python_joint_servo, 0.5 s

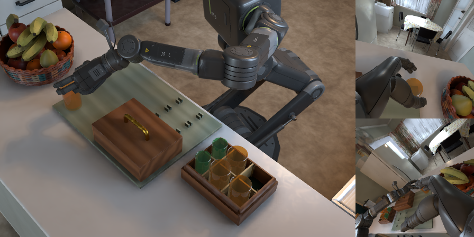R joints 75 51 -18 113 -78 63 -100, 455 -133 302, -14 97 -19, 99 14 -2, 96, tips 15 -12 123, 21 106 124, 4 106 125, -13 107 122, -28 104 102. L joints 122 40 -109 92 58 -41 126, 698 131 122, 44 -66 -61, -83 -56 0, 75, tips 15 -2 124, 23 -91 126, 7 -92 125, -10 -40 66, -21 -39 59. Torso joints 182. Base. Camera 868 1167 1039, -31 -60 -73, -90 44 2
right.servo_j([1.310, 0.884, -0.317, 1.971, -1.368, 1.107, -1.738])
right.gripper.move(0.096)
right.move_thumb(0.015, -0.012, 0.123)
right.move_index(0.021, 0.106, 0.124)
right.move_middle(0.004, 0.106, 0.125)
right.move_ring(-0.013, 0.107, 0.122)
right.move_little(-0.028, 0.104, 0.102)
left.servo_j([2.130, 0.705, -1.906, 1.600, 1.005, -0.719, 2.191])
left.gripper.move(0.075)
left.move_thumb(0.015, -0.002, 0.124)
left.move_index(0.023, -0.091, 0.126)
left.move_middle(0.007, -0.092, 0.125)
left.move_ring(-0.010, -0.040, 0.066)
left.move_little(-0.021, -0.039, 0.059)
torso.move(0.182)
base.move(0.000, 0.000, 0.000)

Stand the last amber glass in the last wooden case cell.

right.servo_j([1.311, 0.883, -0.318, 1.971, -1.369, 1.107, -1.738])
left.servo_j([2.101, 0.715, -1.904, 1.611, 0.961, -0.709, 2.215])
left.gripper.move(0.068)
left.move_thumb(0.015, -0.007, 0.124)
left.move_index(0.023, -0.088, 0.126)
left.move_middle(0.007, -0.088, 0.125)
left.move_little(-0.022, -0.039, 0.058)
